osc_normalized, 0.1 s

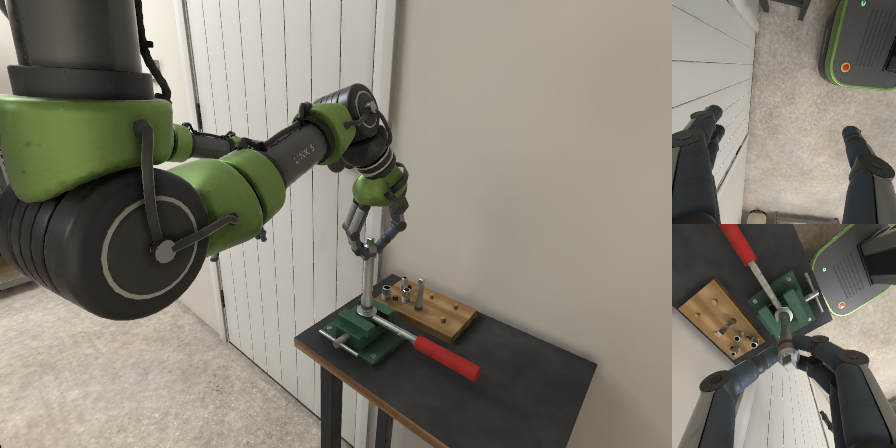R 438 -198 188, 2 9 -100, -86 52 2, 10, tips 0 -12 142, 12 17 145, -12 12 145. L 475 222 44, 0 0 -100, -100 0 0, 126, tips 0 75 145, 12 -74 147, -12 -74 147. Base. Camera -61 -494 485, 73 55 -40, 61 -79 1

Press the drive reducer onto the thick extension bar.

[-0.001, -0.001, -0.004, 0.000, 0.000, 0.000, 1.00, 0.000, 0.000, 0.000, 0.000, 0.000, 0.000, 0.000, 0.000, 0.000, 0.000, 0.000, 0.000, 0.000, 0.000, 0.000, -1.00, 0.000, 0.000, 0.000, 0.000, 0.000, 0.000, 0.000, 0.000, 0.000, 0.000, 0.000, 0.000]
